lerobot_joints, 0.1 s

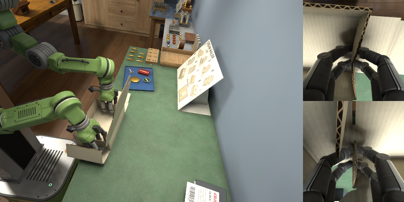R joints -14 -17 54 73 29 -107 -40, 542 -105 845, 37 0 -93, 4 100 1, 0, tips 18 -4 147, 18 9 147, -18 6 147, -18 -8 146. L joints -12 -12 71 43 42 -123 -37, 521 110 846, 6 0 -100, 3 100 0, 0, tips 18 6 145, 18 -7 146, -18 -7 145, -18 7 145. Torso joints 698. Base. Camera 715 -446 1495, 1 71 -70, 99 10 12
{"right_j1.pos": -14.3, "right_j2.pos": -17.4, "right_j3.pos": 54.4, "right_j4.pos": 72.6, "right_j5.pos": 28.6, "right_j6.pos": -107.1, "right_j7.pos": -39.9, "right_grip.pos": 0, "right_thumb_x.pos": 18.2, "right_thumb_y.pos": -4.2, "right_thumb_z.pos": 146.7, "right_index_x.pos": 18.4, "right_index_y.pos": 9.1, "right_index_z.pos": 146.7, "right_middle_x.pos": -18.4, "right_middle_y.pos": 5.8, "right_middle_z.pos": 147.1, "right_ring_x.pos": -18.4, "right_ring_y.pos": -7.8, "right_ring_z.pos": 145.8, "left_j1.pos": -11.7, "left_j2.pos": -11.9, "left_j3.pos": 71.3, "left_j4.pos": 43.5, "left_j5.pos": 42.2, "left_j6.pos": -123.5, "left_j7.pos": -37.2, "left_grip.pos": 0, "left_thumb_x.pos": 17.8, "left_thumb_y.pos": 6.4, "left_thumb_z.pos": 145.5, "left_index_x.pos": 18.4, "left_index_y.pos": -7.4, "left_index_z.pos": 145.9, "left_middle_x.pos": -18.4, "left_middle_y.pos": -7.0, "left_middle_z.pos": 145.2, "left_ring_x.pos": -18.4, "left_ring_y.pos": 6.7, "left_ring_z.pos": 145.2, "t1.pos": 697.7, "forward.pos": 0.0, "left.pos": 0.0, "turn_left.pos": 0.0}

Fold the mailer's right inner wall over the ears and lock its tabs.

{"right_j1.pos": -12.2, "right_j2.pos": -15.8, "right_j3.pos": 53.3, "right_j4.pos": 71.5, "right_j5.pos": 29.9, "right_j6.pos": -106.6, "right_j7.pos": -45.7, "right_grip.pos": 0, "right_thumb_x.pos": 18.6, "right_thumb_y.pos": 6.0, "right_thumb_z.pos": 141.7, "right_index_x.pos": 18.4, "right_index_y.pos": -9.3, "right_index_z.pos": 137.7, "right_middle_x.pos": -18.4, "right_middle_y.pos": -10.9, "right_middle_z.pos": 138.9, "right_ring_x.pos": -18.4, "right_ring_y.pos": 8.0, "right_ring_z.pos": 138.0, "left_j1.pos": -13.1, "left_j2.pos": -13.0, "left_j3.pos": 71.9, "left_j4.pos": 43.0, "left_j5.pos": 41.9, "left_j6.pos": -122.9, "left_j7.pos": -32.9, "left_grip.pos": 0, "left_thumb_x.pos": 18.3, "left_thumb_y.pos": -3.5, "left_thumb_z.pos": 140.4, "left_index_x.pos": 18.4, "left_index_y.pos": 8.0, "left_index_z.pos": 138.4, "left_middle_x.pos": -18.4, "left_middle_y.pos": 8.4, "left_middle_z.pos": 138.4, "left_ring_x.pos": -18.4, "left_ring_y.pos": -8.6, "left_ring_z.pos": 138.2, "t1.pos": 697.4, "forward.pos": -0.1, "left.pos": -0.1, "turn_left.pos": 0.0}
